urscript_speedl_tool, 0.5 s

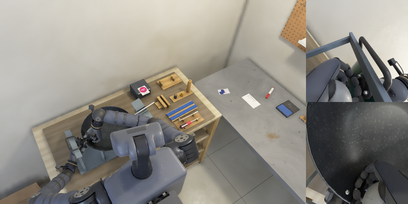R -367 1312 743, -72 53 -44, 49 85 22, 0, tips 16 34 106, 19 54 108, 6 43 67, -10 41 60, -22 41 55. L -370 1313 745, 79 -37 48, 52 0 -86, 0, tips 18 -36 107, 19 -55 108, 7 -44 68, -10 -41 60, -22 -41 55. Base. Camera 1478, 1 78 62, 100 -2 0

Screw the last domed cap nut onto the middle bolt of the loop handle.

speedl(in_tool([0.001, 0.002, 0.004, 0.00, 0.06, -0.88]), a=5) # right
rq_move(248) # right
set_thumb([0.000, -0.001, 0.000]) # right
set_index([0.000, 0.005, 0.000]) # right
set_middle([0.000, 0.000, 0.000]) # right
set_ring([0.000, 0.000, 0.000]) # right
set_little([0.000, 0.000, 0.000]) # right
speedl(in_tool([0.000, 0.000, 0.000, 0.00, 0.00, 0.00]), a=5) # left
rq_move(255) # left
set_thumb([0.000, 0.000, 0.000]) # left
set_index([0.000, 0.000, 0.000]) # left
set_middle([0.000, 0.000, 0.000]) # left
set_ring([0.000, 0.000, 0.000]) # left
set_little([0.000, 0.000, 0.000]) # left
set_base([0.000, 0.000, 0.000])
